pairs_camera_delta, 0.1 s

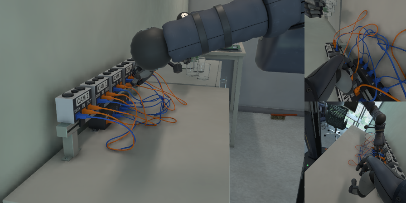R 159 -165 1338, 16 96 23, -33 27 -90, 16, tips 17 25 107, 17 69 108, 6 43 74, -10 41 66, -21 40 59. L -73 -53 1097, -68 71 19, -21 6 -98, 0, tips 17 -37 106, 19 -54 108, 6 -45 64, -10 -43 57, -22 -42 51. Base. Camera 397, 1 -95 -31

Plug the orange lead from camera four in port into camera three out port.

R: position x=+0 y=+0 z=+0 grip=+1 thumb thumb_x=+1 thumb_y=+0 thumb_z=+0 index index_x=+0 index_y=+0 index_z=-1 middle middle_x=+0 middle_y=+0 middle_z=+0 ring ring_x=+0 ring_y=+0 ring_z=+0 little little_x=-1 little_y=+0 little_z=+0 | L: position x=-1 y=-1 z=+0 rotation rx=+0.0 ry=+0.0 rz=+0.0 thumb thumb_x=+0 thumb_y=-5 thumb_z=-2 index index_x=+1 index_y=+5 index_z=-3 middle middle_x=+0 middle_y=+0 middle_z=+1 ring ring_x=+0 ring_y=+0 ring_z=+1 little little_x=+0 little_y=+0 little_z=+0 | base forward=+0 left=+0 turn_left=+0.0
